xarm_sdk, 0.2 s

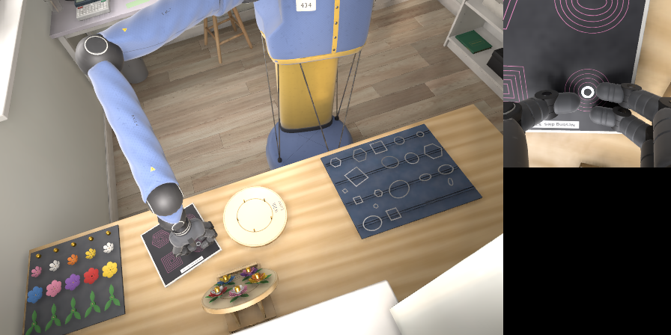R 815 -520 794, -2 1 -100, -47 88 2, 14, tips 0 -20 158, 15 20 161, -15 14 159. Base. Camera 1193 -225 1848, -53 -7 -84, 7 99 -13
arm.set_servo_cartesian([814.7, -520.3, 794.3, 178.8, -0.5, -151.9])
arm.set_gripper_position(79)
arm.move_thumb(0.0, -19.7, 158.5)
arm.move_index(15.2, 19.5, 160.9)
arm.move_middle(-15.2, 14.3, 158.9)
base.move(0.0, 0.0, 0.0)

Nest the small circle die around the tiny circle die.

arm.set_servo_cartesian([814.6, -520.5, 799.4, 178.8, -0.5, -151.9])
arm.set_gripper_position(82)
arm.move_thumb(0.0, -19.1, 158.5)
arm.move_index(15.2, 18.5, 160.9)
arm.move_middle(-15.2, 17.2, 159.9)
base.move(0.1, 0.2, 0.0)
